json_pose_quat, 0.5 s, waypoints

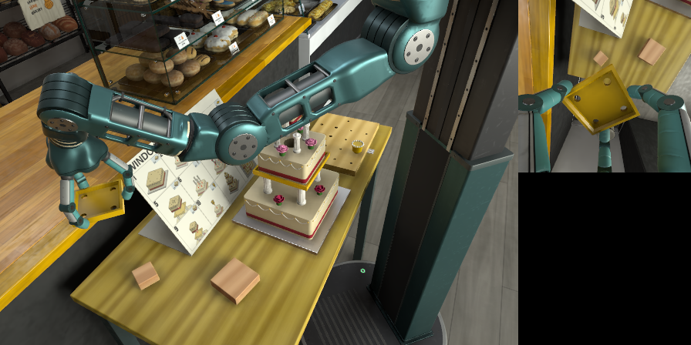R 672 -4 306, 0 0 -100, -51 86 0, 93, tips 0 -63 153, 40 23 152, -48 28 152. Base. Camera 497 574 782, -18 -74 -65, -95 29 -7
{"arm": {"position": [0.672, -0.004, 0.306], "rotation": [0.002, -0.264, 0.965, 0.001], "gripper": 0.093, "thumb": [0.000, -0.063, 0.153], "index": [0.040, 0.023, 0.152], "middle": [-0.048, 0.028, 0.152]}, "base": [0.000, 0.000, 0.000]}

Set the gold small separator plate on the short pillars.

{"arm": {"position": [0.671, -0.004, 0.307], "rotation": [0.001, -0.259, 0.966, 0.001], "gripper": 0.078, "thumb": [0.000, -0.047, 0.153], "index": [0.026, 0.015, 0.150], "middle": [-0.028, 0.016, 0.150]}, "base": [-0.055, 0.001, -0.049]}
